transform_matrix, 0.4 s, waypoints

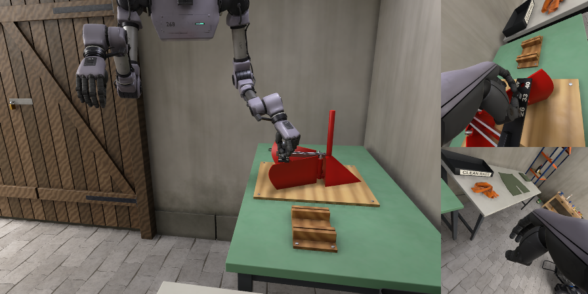R 474 -289 395, 0 0 -100, 100 0 0, 27, tips 15 26 125, 22 68 126, 5 68 125, -13 68 121, -33 69 109. L 354 351 132, 0 1 -100, -94 -33 0, 4, tips 15 -33 107, 22 -59 110, 5 -44 65, -12 -41 58, -27 -38 53. Base. Camera 1425 -64 516, -95 14 -29, 15 99 -3
right matrix: 0.002 1.000 -0.003 0.474 1.000 -0.002 -0.003 -0.289 -0.003 -0.003 -1.000 0.395; gripper: 0.027; thumb: 0.015 0.026 0.125; index: 0.022 0.068 0.126; middle: 0.005 0.068 0.125; ring: -0.013 0.068 0.121; little: -0.033 0.069 0.109
left matrix: 0.332 -0.943 -0.004 0.354 -0.943 -0.332 0.007 0.351 -0.008 0.002 -1.000 0.132; gripper: 0.004; thumb: 0.015 -0.033 0.107; index: 0.022 -0.059 0.110; middle: 0.005 -0.044 0.065; ring: -0.012 -0.041 0.058; little: -0.027 -0.038 0.053
base: 0.000 0.000 0.000

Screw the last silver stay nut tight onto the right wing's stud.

right matrix: 0.002 1.000 -0.002 0.474 1.000 -0.002 -0.004 -0.290 -0.004 -0.002 -1.000 0.395; index: 0.023 0.068 0.126; ring: -0.013 0.069 0.122; little: -0.033 0.068 0.109
left matrix: -0.491 -0.871 -0.005 0.358 -0.871 0.491 0.001 0.348 0.002 0.004 -1.000 0.131; gripper: 0.000; thumb: 0.017 -0.041 0.104; index: 0.021 -0.049 0.104; middle: 0.005 -0.045 0.063; ring: -0.012 -0.042 0.056; little: -0.027 -0.039 0.052
